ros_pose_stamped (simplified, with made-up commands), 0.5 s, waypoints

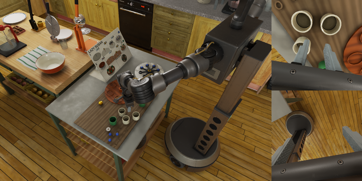R 323 -417 500, 0 0 -100, 0 -100 0, 110. L 362 542 99, 0 0 -100, 88 -48 0, 33. Base. Camera -201 1068 1138, 46 -49 -75, -73 -68 0
right_pose: {position: {x: 0.3231, y: -0.4170, z: 0.5000}, orientation: {x: -1.000, y: 0.000, z: 0.000, w: 0.001}}
right_gripper: {position: 0.1100}
left_pose: {position: {x: 0.3620, y: 0.5421, z: 0.0987}, orientation: {x: 0.860, y: 0.511, z: -0.002, w: 0.002}}
left_gripper: {position: 0.0333}
base: {forward: 0.0000, left: 0.0000, turn_left: 0.000}

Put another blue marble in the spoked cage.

right_pose: {position: {x: 0.3234, y: -0.4171, z: 0.4999}, orientation: {x: -1.000, y: 0.000, z: 0.000, w: 0.000}}
left_pose: {position: {x: 0.3154, y: 0.7401, z: 0.0980}, orientation: {x: 0.793, y: 0.609, z: 0.001, w: -0.002}}
